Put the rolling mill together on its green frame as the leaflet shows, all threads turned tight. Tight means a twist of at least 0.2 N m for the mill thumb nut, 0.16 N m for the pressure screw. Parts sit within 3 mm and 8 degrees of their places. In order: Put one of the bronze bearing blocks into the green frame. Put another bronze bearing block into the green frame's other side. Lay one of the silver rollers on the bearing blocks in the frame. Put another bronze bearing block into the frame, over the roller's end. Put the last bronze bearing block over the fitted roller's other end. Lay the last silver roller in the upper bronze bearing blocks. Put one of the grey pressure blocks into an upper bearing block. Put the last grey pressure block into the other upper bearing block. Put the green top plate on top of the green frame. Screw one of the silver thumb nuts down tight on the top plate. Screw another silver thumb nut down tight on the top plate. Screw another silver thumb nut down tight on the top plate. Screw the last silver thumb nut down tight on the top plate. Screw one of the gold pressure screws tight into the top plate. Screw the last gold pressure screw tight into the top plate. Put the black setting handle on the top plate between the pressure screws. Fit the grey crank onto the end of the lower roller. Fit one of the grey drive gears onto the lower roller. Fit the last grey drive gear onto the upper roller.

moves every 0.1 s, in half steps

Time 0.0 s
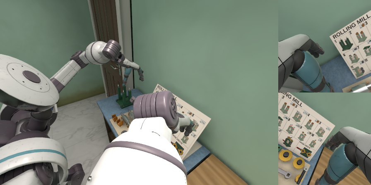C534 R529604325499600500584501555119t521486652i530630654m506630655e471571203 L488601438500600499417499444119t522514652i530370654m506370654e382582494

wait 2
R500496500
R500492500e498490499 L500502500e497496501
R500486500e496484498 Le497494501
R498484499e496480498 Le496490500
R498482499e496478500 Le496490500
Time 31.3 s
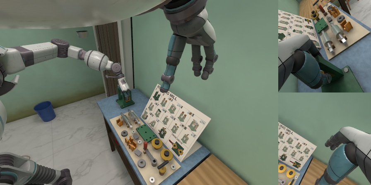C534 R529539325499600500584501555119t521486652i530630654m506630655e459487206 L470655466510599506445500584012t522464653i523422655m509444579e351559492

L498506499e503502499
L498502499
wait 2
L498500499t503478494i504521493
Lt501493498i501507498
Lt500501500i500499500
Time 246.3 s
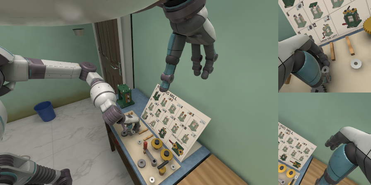C534 R529538325499600500584501555119t521486652i530630654m506630655e459488206 L488672390501600500433501426018t521463654i534424654m509424654e404593462

Lt501490497i499504499m499504498
hold
Lt500491498
L502498501
L502476501
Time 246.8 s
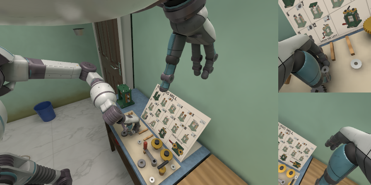C534 R529538325499600500584501555119t521486652i530630654m506630655e459488206 L488672391501600500433501426017t522462653i533424655m508425654e404593462

L500452504500502500500
L498430525500506500500e486454531
L492426551500512500500e467438549
L490430581500518500500e440432565
L486442599500520500500e420436571
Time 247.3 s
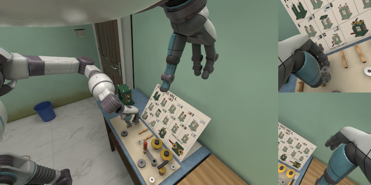C534 R529538325499600500584501555119t521486652i530630654m506630655e458487206 L487657399501600501427501431017t521461653i533423655m508425654e398582471

L487448608500522500500e407440570
L487448608499524502500e403442564
L488448606499524502500e402442557
L487450608498522499500e401444550
L487450608498522499500
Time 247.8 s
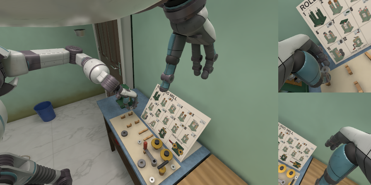C534 R529538325499600500584501555119t521486652i530630654m506630655e459488206 L484644426501600501415501447017t521461653i533423655m508425654e374568486

L487450608498522499500
L487448608500524500500
L488448606500524500500e416454522
L488450606500522500500e422454518
L488450606498522499500e429458512
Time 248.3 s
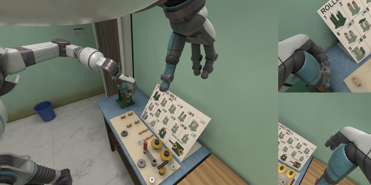C534 R529538325500600500584501555119t521486652i530630654m506630655e458488206 L480631452501600500406501465017t521461653i533423655m508425654e352556493

L487454602498520499500
L490460592498518499500
L492488562499514502500
L496514533
L500520511500502500500
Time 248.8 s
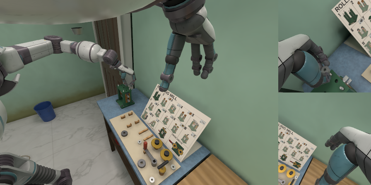C534 R529538325500600500584501555119t521486652i530630654m506630655e459488206 L478625471501600499402500479017t521461653i533423655m508425654e342552494

hold
hold
hold
hold
hold
